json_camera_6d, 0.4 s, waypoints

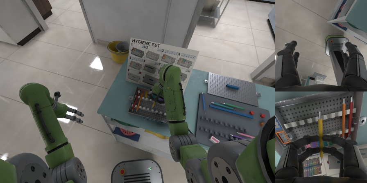R 115 44 804, -12 48 87, -89 -44 13, 4, tips 18 -10 130, 18 10 131, -18 10 131, -18 -10 131. L -367 145 681, 0 54 84, 100 -8 5, 126, tips 18 74 147, 18 -74 147, -18 -74 147, -18 74 147. Base. Head -6 57. Camera 1639, 0 -54 -84
{"right": {"position": [0.115, 0.044, 0.804], "rotation": [-0.448, 0.754, -0.481, -0.886, -0.444, 0.130], "gripper": 0.004, "thumb": [0.018, -0.010, 0.130], "index": [0.018, 0.010, 0.131], "middle": [-0.018, 0.010, 0.131], "ring": [-0.018, -0.010, 0.131]}, "left": {"position": [-0.367, 0.145, 0.681], "rotation": [-0.098, -0.837, 0.538, 0.995, -0.081, 0.054], "gripper": 0.126, "thumb": [0.018, 0.074, 0.147], "index": [0.018, -0.074, 0.147], "middle": [-0.018, -0.074, 0.147], "ring": [-0.018, 0.074, 0.147]}, "base": [0.000, 0.000, 0.000], "head": [-0.099, 1.000]}

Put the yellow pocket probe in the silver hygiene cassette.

{"right": {"position": [0.041, 0.051, 0.820], "rotation": [-0.296, 0.803, -0.517, -0.941, -0.338, 0.013], "gripper": 0.000, "thumb": [0.018, -0.007, 0.128], "index": [0.018, 0.004, 0.127], "middle": [-0.018, 0.003, 0.126], "ring": [-0.018, -0.003, 0.126]}, "left": {"position": [-0.368, 0.145, 0.681], "rotation": [-0.098, -0.838, 0.537, 0.995, -0.082, 0.053], "gripper": 0.126, "thumb": [0.018, 0.074, 0.147], "index": [0.018, -0.074, 0.147], "middle": [-0.018, -0.074, 0.147], "ring": [-0.018, 0.074, 0.147]}, "base": [0.000, 0.000, 0.000], "head": [-0.098, 1.000]}
